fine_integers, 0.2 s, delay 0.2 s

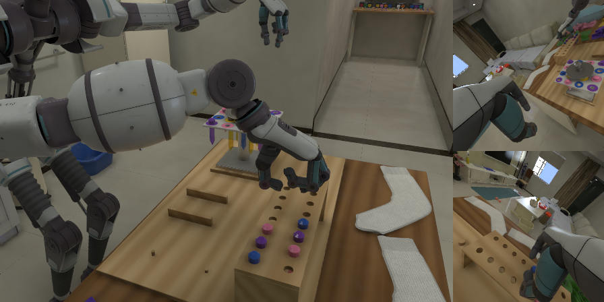R 948 -167 178, 2 1 -100, 97 24 2, 17, tips 24 32 133, 26 84 135, 9 54 93. L 672 483 346, 1 0 -100, -91 42 -1, 17, tips 22 -32 153, 23 -85 155, 9 -54 93. Base. Camera 1095 -751 571, -39 80 -45, 90 44 -1
94806,-16674,17837,19336,24674,348,1665,2374,3215,13335,2556,8427,13504,877,5414,9289,67205,48279,34617,-16867,26438,-37,1743,2157,-3176,15325,2275,-8499,15529,885,-5421,9251,0,0,0

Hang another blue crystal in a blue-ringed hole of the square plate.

98641,-19814,13379,21277,22871,265,1670,2383,3144,13331,2497,8423,13557,798,5408,9259,67236,48275,34629,-16867,26443,-53,1675,2172,-3186,15326,2270,-8487,15525,882,-5428,9269,7,5,-2
